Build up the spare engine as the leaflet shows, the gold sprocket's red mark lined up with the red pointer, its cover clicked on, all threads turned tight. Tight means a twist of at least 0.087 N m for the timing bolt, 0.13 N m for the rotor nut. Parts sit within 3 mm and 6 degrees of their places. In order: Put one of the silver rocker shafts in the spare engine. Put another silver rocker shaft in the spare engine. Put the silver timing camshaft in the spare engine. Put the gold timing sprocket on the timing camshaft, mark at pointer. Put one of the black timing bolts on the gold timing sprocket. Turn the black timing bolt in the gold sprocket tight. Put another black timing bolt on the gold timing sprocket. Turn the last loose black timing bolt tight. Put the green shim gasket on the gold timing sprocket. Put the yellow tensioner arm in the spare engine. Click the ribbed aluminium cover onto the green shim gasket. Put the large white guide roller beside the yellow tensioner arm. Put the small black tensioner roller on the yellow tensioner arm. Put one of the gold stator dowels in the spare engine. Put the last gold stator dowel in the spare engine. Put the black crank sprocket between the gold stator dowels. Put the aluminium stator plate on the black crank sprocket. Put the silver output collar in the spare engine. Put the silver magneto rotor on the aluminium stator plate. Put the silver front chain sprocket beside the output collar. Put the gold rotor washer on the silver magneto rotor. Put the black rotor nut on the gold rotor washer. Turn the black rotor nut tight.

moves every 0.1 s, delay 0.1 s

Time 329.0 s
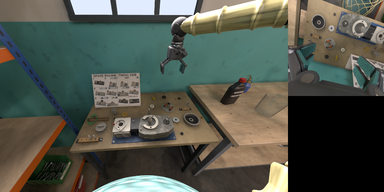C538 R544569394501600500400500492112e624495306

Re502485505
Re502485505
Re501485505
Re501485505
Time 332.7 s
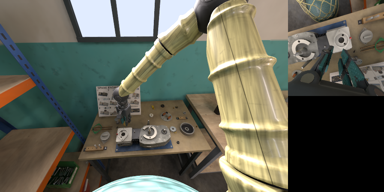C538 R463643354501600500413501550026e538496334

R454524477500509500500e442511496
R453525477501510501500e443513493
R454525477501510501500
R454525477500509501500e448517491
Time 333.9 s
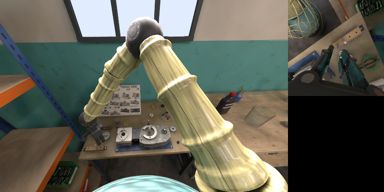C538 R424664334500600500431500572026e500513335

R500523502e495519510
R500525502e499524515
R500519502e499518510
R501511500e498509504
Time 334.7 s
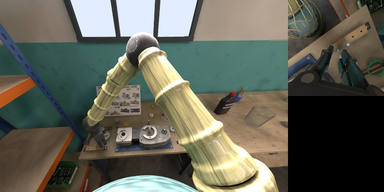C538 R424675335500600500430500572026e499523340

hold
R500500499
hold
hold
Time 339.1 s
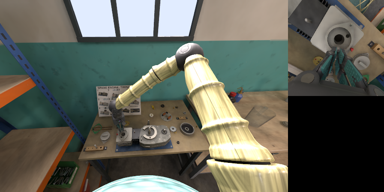C538 R455667360500600500409500459008e549534358

R500500499500500500510
R500500499500500500508
hold
hold
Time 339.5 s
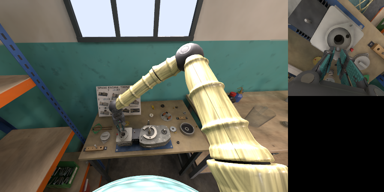C538 R455667360499600500409499459017e548534359

hold
hold
R500486500500499500500
R496474498500497500509e506487495
R480478488500489500500e492494497
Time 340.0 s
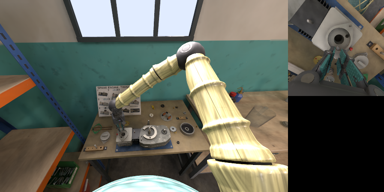C538 R454662360499600500410499457017e550530357

R463492477500480500500e472505500
R454502473500476499500e460511501
R452505472500475499500e458514500
R453506471500475500500e458517499
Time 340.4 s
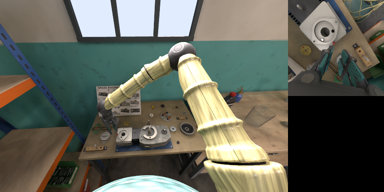C538 R437660349500600500429500430026e535534357

R455507471500475501500e459517498
R454507472500475501500e458517496
R455507473500476500500e460518495
R463505477501480500500e466515494
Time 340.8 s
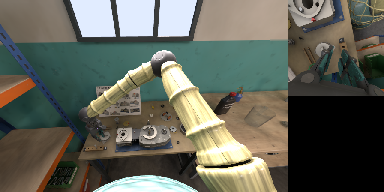C538 R417664337501600500459500409026e517542356

R473503483501486501500e476511495
R486502491500493501500e487506497
hold
hold
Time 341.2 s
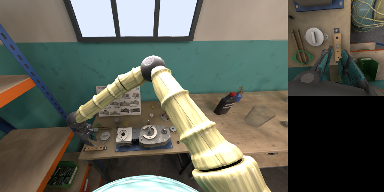C538 R409665332500600500472500404026e510545354

hold
R499511499
R498522499500499500500
R498525500e493516502
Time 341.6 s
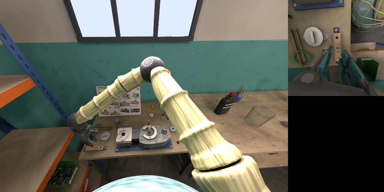C538 R409669332500600500473500404026e508547354

R499519501e496513502
R500510500e498507501
hold
hold
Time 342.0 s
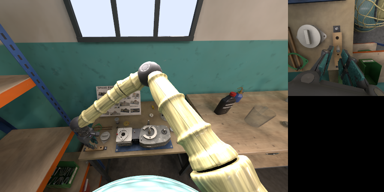C538 R408675332500600500473500404026e507551355

R500500500500500500474
hold
hold
hold
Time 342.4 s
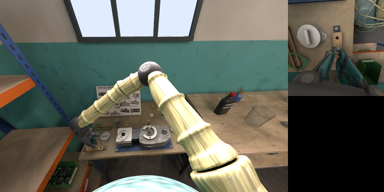C538 R408675332500600500473500404009e507551355

hold
hold
R500487500
R501473500
R506461501500495500500e516478500
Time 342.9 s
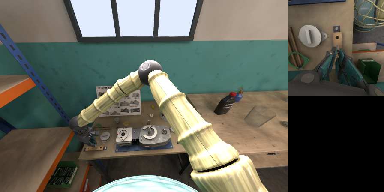C538 R409669332500600500473500404008e508547354

R512457502500489500500e526479503
R524461506500487500500e533479504
R534469509500487500500e541481506
R541480510499487500500e545487507
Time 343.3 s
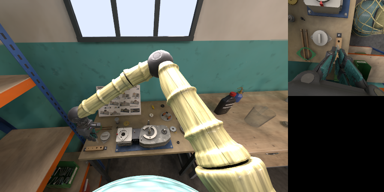C538 R418653334499600501490500401008e522538356

R546489511500487499500e546492507
R549497512500486499500e547496507
R548501513500486499500e546498506
R548504512500487499500e546500504
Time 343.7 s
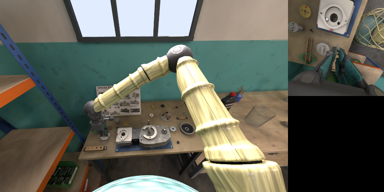C538 R438650340499600500511500401008e543535359

R545507511500488499500e543502503
R532513508500491499500e528506503
R517516505500494499500
R506512501
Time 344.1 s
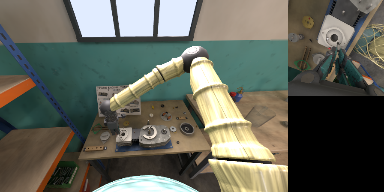C538 R452655343500600500524500403008e555537360

R501504500
hold
hold
hold
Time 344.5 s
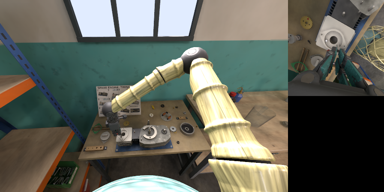C538 R453656343500600500525500403008e555538360

R499502500
R498504499500500501500
R499505499
R500505500
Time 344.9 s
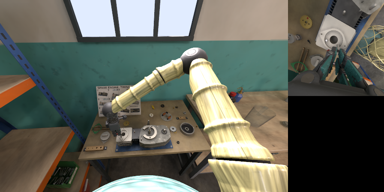C538 R453658343499600500525500403008e555538360

R499506500
R499506500
R500506500
R500505500
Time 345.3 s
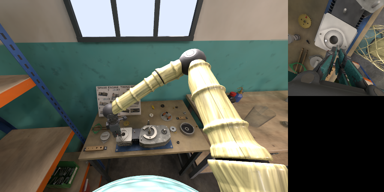C538 R453660343499600500525500403008e554540361

R500505500e500506502
R500506500
R500506500
R500506500
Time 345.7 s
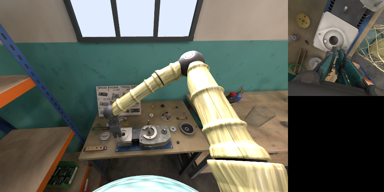C538 R453663343499600500525500403008e554542362

R500505500
R500505500
R500505500
R500506500
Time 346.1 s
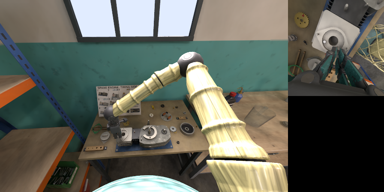C538 R453665343499600500525500403008e553543362

R500506500
R500505500
hold
hold
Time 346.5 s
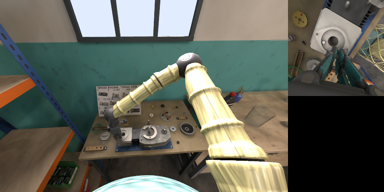C538 R453667343499600500525500403008e552544362

R500500500500500500510
R500500500500500500508
hold
hold
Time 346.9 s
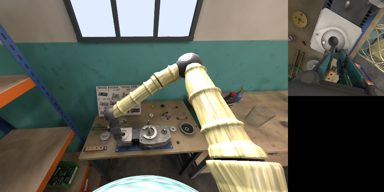C538 R453667343499600500525500403017e552544362

hold
hold
R500488500e503495498
R499477503e508490497
R494478518500502500500e506493498
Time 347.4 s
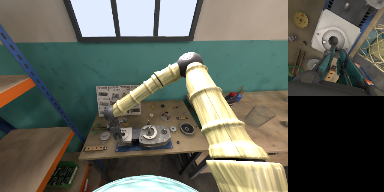C538 R453662344499600500525500403017e554542361

R489488534500504500539e500501500
R485498544500504499500e496509503
R485503546500504499500e492514504
R485505546500504500500e491515504
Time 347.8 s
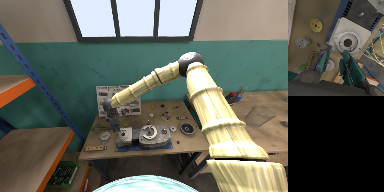C538 R447660361500600500519500402055e553545362

R485505546500504500500e489515504
R485505546501505500500e487516504
R485506545501505500500
R488505537501503501500
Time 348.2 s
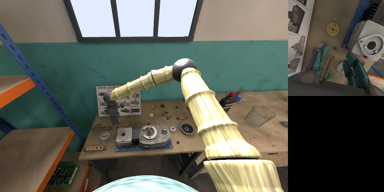C538 R440663381501600499512499401056e547552364

R491503528501502501500
R495501515
R498500504501501500500
hold
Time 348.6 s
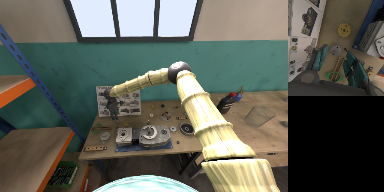C538 R438664388500600499510499401056e544554364

hold
R500511501e500510502
R500523502500501500500e497517503
R500525501e497515502
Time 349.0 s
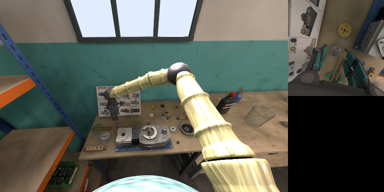C538 R438668389500600500509500400056e544558365

R499519501e497510501
R500510500e498507501
R500503499
hold
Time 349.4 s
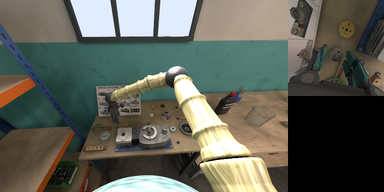C538 R438673389500600500509500400056e543561365

R500500500500500500460
R500500500500500500460
R500500499500500500460
R500500500500500500463
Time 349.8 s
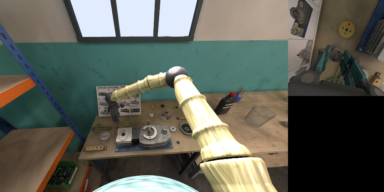C538 R438673389500600500509500400037e543561365

hold
hold
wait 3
R500487499500506500500
R501472498500513500500
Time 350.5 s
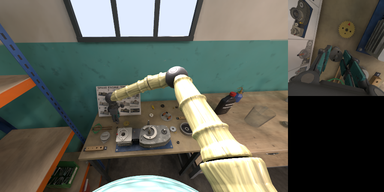C538 R438672388500600500506500400037e543559365

R503459494500521500500e508470495
R506454489500528500500e512466493
R510456481500531500500e514461491
R515463473499532500500e516460489
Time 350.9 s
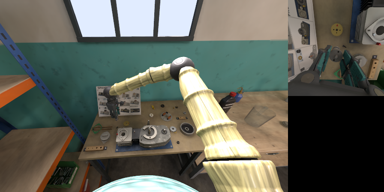C538 R441654384500600501468500405037e547544362

R519473465499532500500e517462488
R522484460499531500500e516466488
R524493457499531500500e513470488
R524500457499531500500e510472488
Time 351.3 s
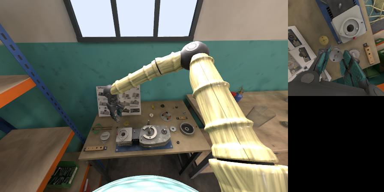C538 R450646368499600501428500431037e554529357

R524507457499532499500e504475488
R522511460499531499500e500478489
R516517471499524500500
R509520484499517500500
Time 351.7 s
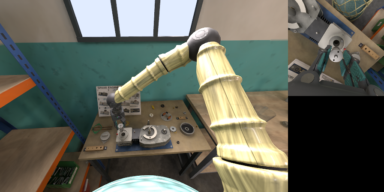C538 R459651352499600501405500468037e555519352

R503514494499509500500
hold
hold
hold
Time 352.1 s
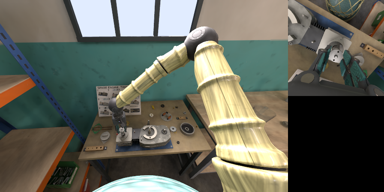C538 R460654350499600500403499476037e553520352

R500500500
R501502500500501500500
R502504500500503500500
R501505500
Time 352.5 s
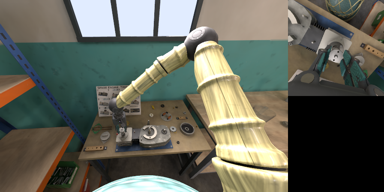C538 R460655350499600500403499477037e553520352

R500505500
R500505500
R500505500
R500505500e500506503
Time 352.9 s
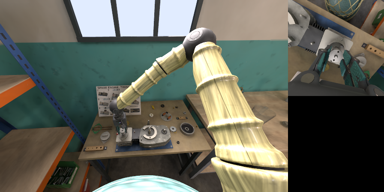C538 R460658350499600500402499478037e551521353

R499505500
R499505500
R500505499
R500505499
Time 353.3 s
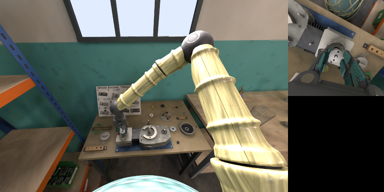C538 R460660350499600500402499478037e551523354

R500505499
R500505500
R500505500
R500505500
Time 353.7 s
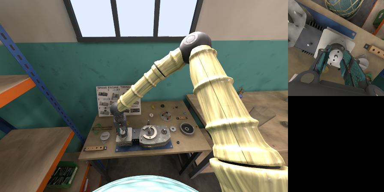C538 R460663350499600500402499478037e550524354

R500505500
R500505500
R499505500
R499504500
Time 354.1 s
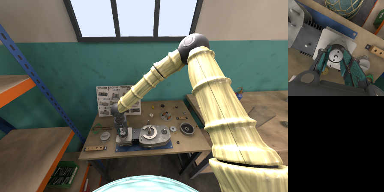C538 R460666350499600500402499478037e548525355

R500504500e499505502
R500504500e500505502
Re499503501
hold
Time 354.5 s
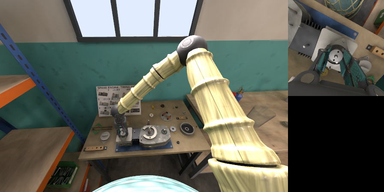C538 R460667350500600500402500478037e548527356

hold
hold
R500500500500500500510
R500500500500500500508
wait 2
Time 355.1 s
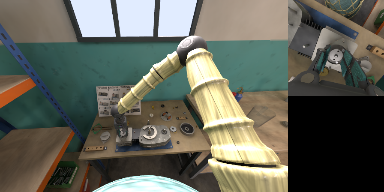C538 R460667350500600500402500478045e548527356

hold
hold
R500488501500501500500
R500478505500504500519
R499482520500514500500e508494497
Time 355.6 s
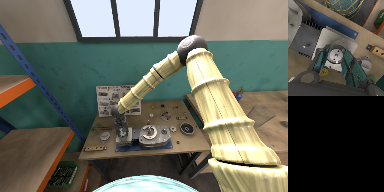C538 R460664351499600500402499479045e550524354

R498494537500525500500e503503501
R498501546499531500500e500507503
R497502547500532500500e497507503
R498504545501532500500e493509504
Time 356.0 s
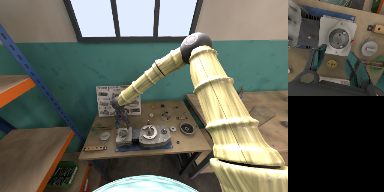C538 R460661366500600499401500517064e550526355

R498510543500531500500e490511505
R498522537500531500500e484515506
R499532529501530500500e481518506
R499532516501525500500e481517505
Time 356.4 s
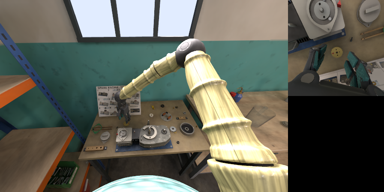C538 R459668384500600499420500560064e544533358

R500525506501519500500e484512503
R500514501501510500500
hold
hold
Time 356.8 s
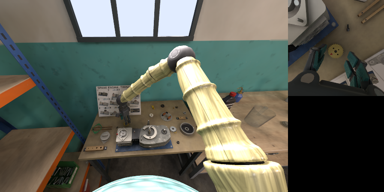C538 R459677387500600500436500577064e540536359

R500500499500500500500
R500501499
R500508500
R501516500
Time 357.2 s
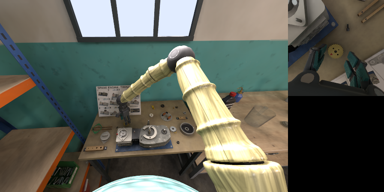C538 R459679387500600500436500577064e540537359

R502521500
R502519500
R501511499
R500503500
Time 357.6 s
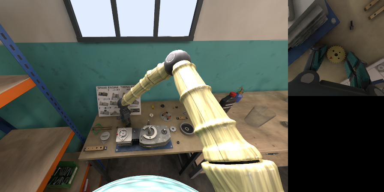C538 R459686387500600500436500577064e538541360

R500500500e503502501
hold
hold
hold
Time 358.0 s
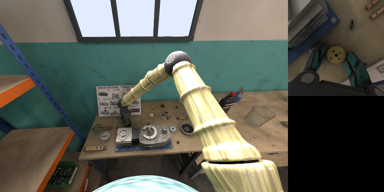C538 R459686387500600500436500577064e538541360

R500502500
R500504500
R500505500
R500505500
